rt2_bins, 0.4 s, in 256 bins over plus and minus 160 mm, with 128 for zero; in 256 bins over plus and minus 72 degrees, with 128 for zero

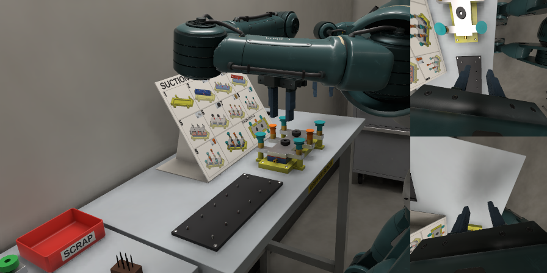R 357 -362 121, 0 1 -100, -91 -41 0, 41. L 305 87 184, 1 0 -100, -97 25 -1, 37. Base. Camera -67 893 468, 57 -75 -35, -81 -58 -8

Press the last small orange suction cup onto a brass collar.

1 128 128 128 128 128 128 159 128 128 128 128 128 128 169 128 128 128
